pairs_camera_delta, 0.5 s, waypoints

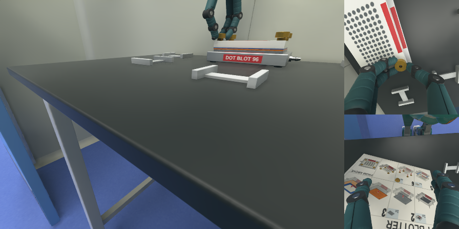R 289 -179 -100, 0 91 42, -77 -27 58, 126, tips 0 -75 146, 12 74 147, -12 74 147. L 126 -215 411, 0 90 43, -86 22 -46, 15, tips 0 17 145, 12 -17 147, -12 -14 146. Base. Head 40 25. Camera 52, 0 -91 -42

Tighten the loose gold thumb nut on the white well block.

R: position x=+0 y=+0 z=+0 | L: rotation rx=+0.0 ry=-18.0 rz=-8.5 grip=+11 thumb thumb_x=+0 thumb_y=+6 thumb_z=+0 index index_x=+0 index_y=-5 index_z=+0 middle middle_x=+0 middle_y=-4 middle_z=+0 | base forward=+0 left=+0 turn_left=+0.0 | head pan=-0.7 tilt=-0.4
